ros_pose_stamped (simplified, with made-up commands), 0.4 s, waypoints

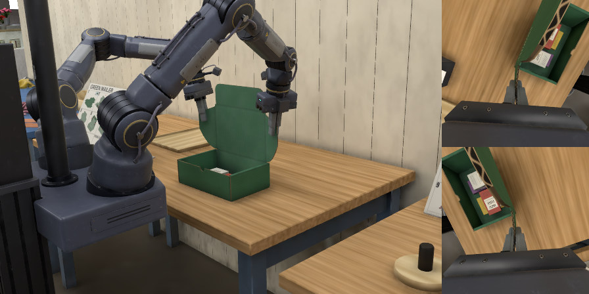R 555 -192 191, 8 20 -98, 95 -31 1, 2. L 556 125 190, 7 -20 -98, -95 -31 -1, 2. Base. Camera -480 -1127 531, 64 72 -27, 74 -67 -4
right_pose: {position: {x: 0.5554, y: -0.1922, z: 0.1910}, orientation: {x: -0.803, y: -0.586, z: -0.090, w: 0.059}}
right_gripper: {position: 0.0024}
left_pose: {position: {x: 0.5561, y: 0.1254, z: 0.1903}, orientation: {x: 0.803, y: -0.586, z: 0.089, w: 0.061}}
left_gripper: {position: 0.0024}
base: {forward: 0.0000, left: 0.0000, turn_left: 0.000}

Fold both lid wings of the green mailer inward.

right_pose: {position: {x: 0.5425, y: -0.1846, z: 0.1903}, orientation: {x: -0.884, y: -0.455, z: -0.097, w: 0.046}}
right_gripper: {position: 0.0031}
left_pose: {position: {x: 0.5427, y: 0.1181, z: 0.1906}, orientation: {x: 0.885, y: -0.454, z: 0.092, w: 0.048}}
left_gripper: {position: 0.0031}
